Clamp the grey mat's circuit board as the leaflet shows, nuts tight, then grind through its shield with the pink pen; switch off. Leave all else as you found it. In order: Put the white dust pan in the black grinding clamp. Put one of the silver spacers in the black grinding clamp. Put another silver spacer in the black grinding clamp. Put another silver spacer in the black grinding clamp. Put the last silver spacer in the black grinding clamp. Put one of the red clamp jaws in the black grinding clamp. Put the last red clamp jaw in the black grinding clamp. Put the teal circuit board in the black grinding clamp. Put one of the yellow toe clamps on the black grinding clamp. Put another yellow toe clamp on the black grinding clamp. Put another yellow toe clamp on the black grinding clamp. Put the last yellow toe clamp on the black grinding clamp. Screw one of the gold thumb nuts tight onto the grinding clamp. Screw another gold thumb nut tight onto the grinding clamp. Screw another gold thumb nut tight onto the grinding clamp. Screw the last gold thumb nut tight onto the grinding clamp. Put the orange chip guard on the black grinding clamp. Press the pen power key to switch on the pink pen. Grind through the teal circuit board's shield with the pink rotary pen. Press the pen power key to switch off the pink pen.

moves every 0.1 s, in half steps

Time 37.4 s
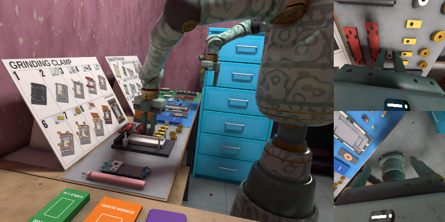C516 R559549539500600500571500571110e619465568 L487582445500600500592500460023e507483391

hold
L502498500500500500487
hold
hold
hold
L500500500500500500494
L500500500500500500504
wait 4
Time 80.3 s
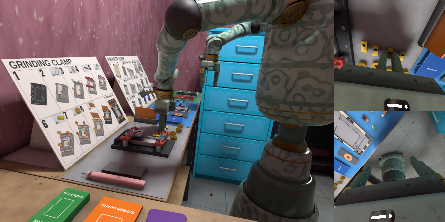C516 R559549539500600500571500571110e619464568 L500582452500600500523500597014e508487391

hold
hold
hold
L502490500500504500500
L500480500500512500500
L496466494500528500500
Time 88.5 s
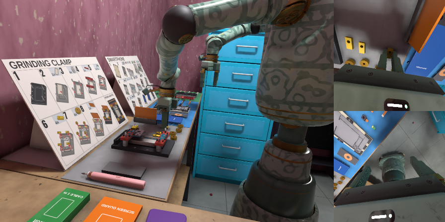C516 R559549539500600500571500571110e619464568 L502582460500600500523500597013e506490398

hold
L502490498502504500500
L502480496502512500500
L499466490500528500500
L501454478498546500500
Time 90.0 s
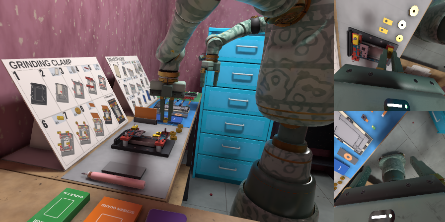C516 R559549539500600500571500571110e619464568 L502563423500600501599500485013e521469365

L499520478498526500500
L501518492500510500500
L502510500500502500500
L502504500
L500500500
hold
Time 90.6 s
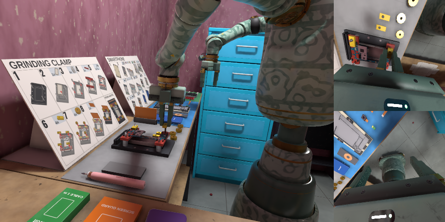C516 R559549539500600500571500571110e619464568 L502566422500600500597500478013e521469365

hold
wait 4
L502502500
L502504500
L502508500
L502512500
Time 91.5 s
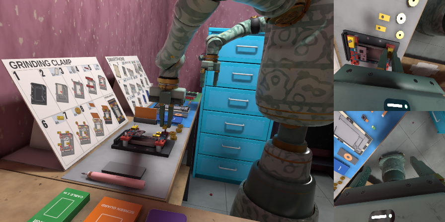C516 R559549539500600500571500571110e619464568 L502567422500600500597500478013e521469366

L502514500
L500516500
L500514500
L500510500
L500508500
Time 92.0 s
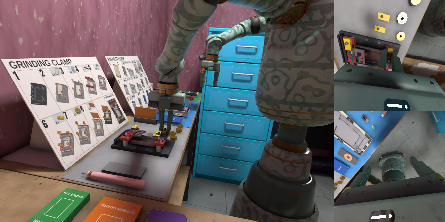C516 R559549539500600500571500571110e619464568 L502571422500600500597500478013e519471368

hold
L502502500
hold
hold
L502500500500500500510
L502500500500500500508
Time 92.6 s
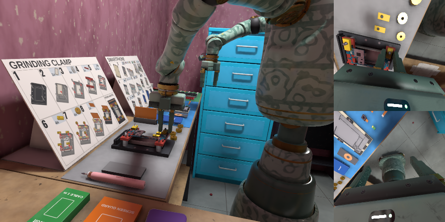C516 R559549539500600500571500571110e619464568 L502572422500600501597500478023e519471368

hold
hold
L500492500500498500500
L500482500500494500500
L498476506500478500500
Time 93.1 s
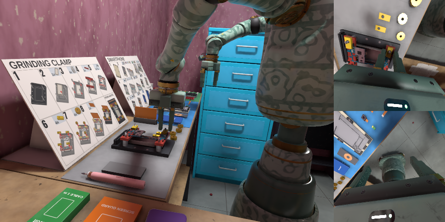C516 R559549539500600500571500571110e619464568 L502569422500600500598500482021e520470367

L497476518500456500500
L494482528500438500500
L494488536500430500500
L493494541500426500500
L493498541500426500500
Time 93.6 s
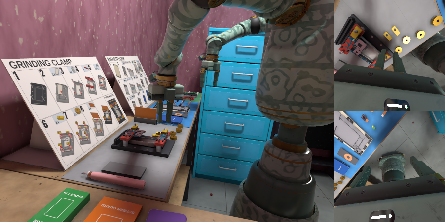C516 R559549539500600500571500571110e619464568 L501566431500600500591500541021e517472370

L493502541500426500500
L495506540500424500500e476510534
L495512538500424500500
L492516537500426502500
L496522528500434500500
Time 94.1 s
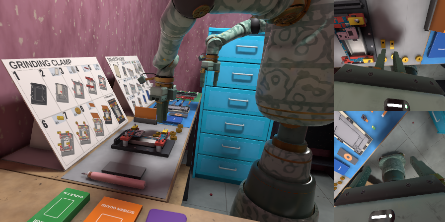C516 R559549539500600500571500571110e619464568 L499569441500600500543500590021e511476379

L497520518500448500500
L500520506500466500500
L502520502
L502514500
L500506500500500502500
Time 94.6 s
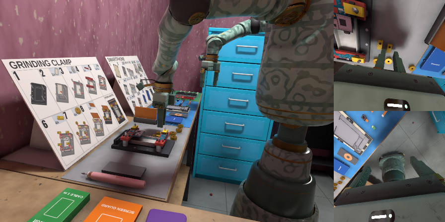C516 R559549539500600500571500571110e619464568 L499574443500600500524500597021e510479383

hold
hold
hold
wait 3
L500514500
L500530498
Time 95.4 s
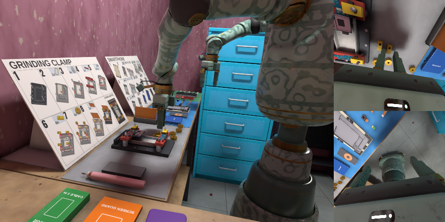C516 R559549539500600500571500571110e619464568 L499576443500600500523500597021e510480384

L500532498
L500522500
L502516500
L502510500
hold
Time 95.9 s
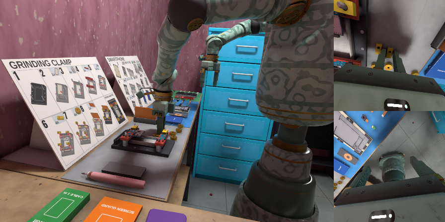C516 R559549539500600500571500571110e619464568 L499582443500600500523500597021e509483386

hold
L500500500500500500488
hold
hold
L500498498500500500495
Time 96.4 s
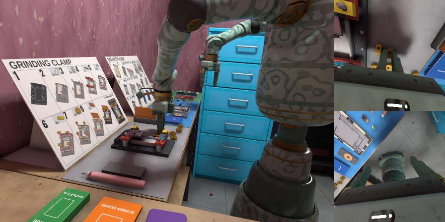C516 R559549539500600500571500571110e619464568 L498582443500600500524500597014e509483386

hold
L500498500502500500494
hold
L502500500
hold
L502498500
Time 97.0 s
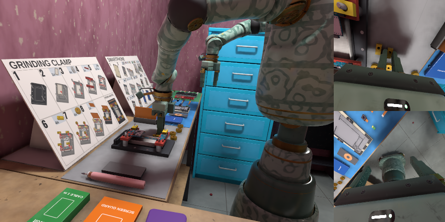C516 R559549539500600500571500571110e619464568 L499582443500600501524499597013e509483386

L500490500500496500500
L500478496500488500500
L501464488500472500500
L501454478500454500500
L499448460500438498500
